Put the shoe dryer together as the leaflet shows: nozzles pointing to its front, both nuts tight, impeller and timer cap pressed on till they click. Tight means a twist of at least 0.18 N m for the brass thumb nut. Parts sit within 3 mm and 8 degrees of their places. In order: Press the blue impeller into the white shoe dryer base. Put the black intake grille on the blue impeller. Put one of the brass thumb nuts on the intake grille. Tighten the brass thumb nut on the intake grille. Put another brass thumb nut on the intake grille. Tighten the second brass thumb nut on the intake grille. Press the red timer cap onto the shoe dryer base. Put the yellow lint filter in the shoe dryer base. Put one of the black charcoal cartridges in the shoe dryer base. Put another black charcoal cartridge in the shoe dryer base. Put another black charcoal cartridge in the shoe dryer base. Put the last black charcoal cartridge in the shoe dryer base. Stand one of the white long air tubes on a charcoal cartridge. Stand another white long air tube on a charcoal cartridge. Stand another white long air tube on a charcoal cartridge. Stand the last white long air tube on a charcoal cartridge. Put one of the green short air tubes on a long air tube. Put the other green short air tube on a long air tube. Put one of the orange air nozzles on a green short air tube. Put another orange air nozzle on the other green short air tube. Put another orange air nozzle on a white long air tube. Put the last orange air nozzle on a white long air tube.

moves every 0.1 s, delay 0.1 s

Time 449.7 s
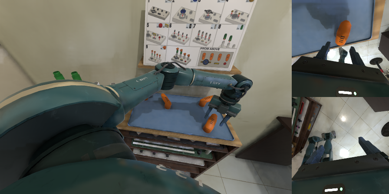C541 R608571202500600500566500425110e595538131 L589611328491599488577499436061e518548334 E549541

L499526498
L499523498
L499518499
L499515499
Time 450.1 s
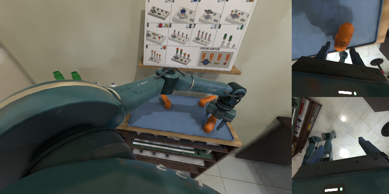C541 R608571202500600500566500425110e595538131 L588622327491599488577499436061e519553332 E549541

L499513500
L500511500
L500506500
hold
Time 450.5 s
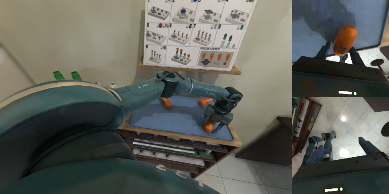C541 R608571202500600500566500425110e595538131 L588626327491599488577499436061e519555331 E549541

hold
L500500500499500500471
hold
L500500500500500500500
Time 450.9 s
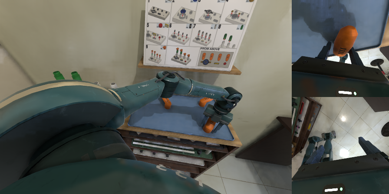C541 R608571202500600500566500425110e595538131 L588626327491599487577499436047e519556331 E549541

hold
hold
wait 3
L498492500500499500500
L494485500500497500500
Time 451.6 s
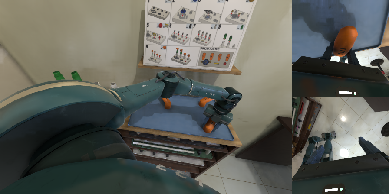C541 R608571202500600500566500425110e595538131 L588626327491599488577499436041e519555332 E549541

L484479502500492500500
L472480504500486500500
L459479507500480500500
L451482508499476501500
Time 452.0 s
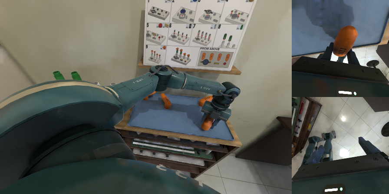C541 R608571202500600500566500425110e595538131 L582619328493599488584499445041e511551339 E549541

L448483508499474501500
L447484508500473501500
L446484508500473500500
L446485509499473500500
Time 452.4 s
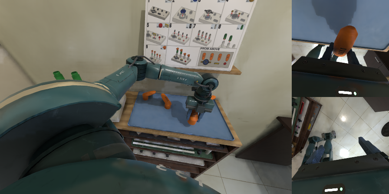C541 R608571202500600500566500425110e595538131 L561611331498599486598499478041e488547350 E549541

L447485509499473501500
L447485510499473501500
L447484511500473501500
L447484512500474501500
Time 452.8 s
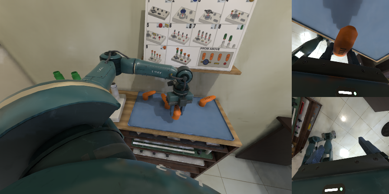C541 R608571202500600500566500425110e595538131 L536604336504599485598499522041e455543352 E549541

L447484512500474501500
L448484512499474500500
L447483513499474500500
L448483514500475500500
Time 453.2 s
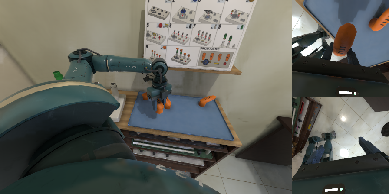C541 R608571202500600500566500425110e595538131 L514597341510599488582499557041e430541343 E549541

L449483515500475501500
L449482516500474501500
L448482516500474501500e460501463
L448482516500475500500e464504462
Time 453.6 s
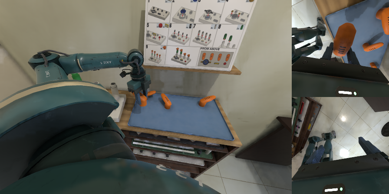C541 R608571202500600500566500425110e595538131 L495591347513599492560499580041e415539332 E549541

L449483516499475500500e471506461
L449482516499474500500e476505465
L449483516500475500500
L449483517500475501500
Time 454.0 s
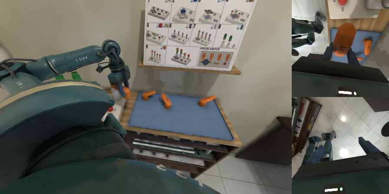C541 R608571202500600500566500425110e595538131 L473583353516599496526500596041e402541316 E549541

L448482517500474501500
L448482517500475500500
L448482517500475500500
Re500501500 L449483517500475501500e493484480
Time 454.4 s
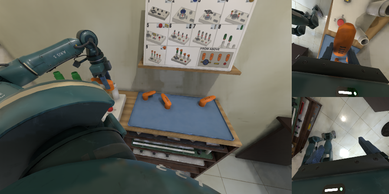C541 R608571202500600500566500425110e595538131 L449575362516599503485500599041e395541302 E549541

L449483517501475501500e495477483
L449482517501475501500
L448483517501474500500e499480491
L447485518500474500500
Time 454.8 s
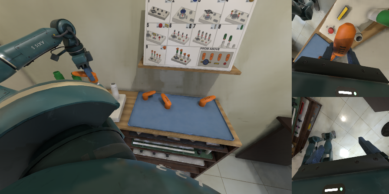C541 R608571202500600500566500425110e595538131 L427567369514599508451500587041e393533296 E549541

L447486518500474500500
L448487517501475500500
L447490518501475501500
L447492519500474501500e506494514
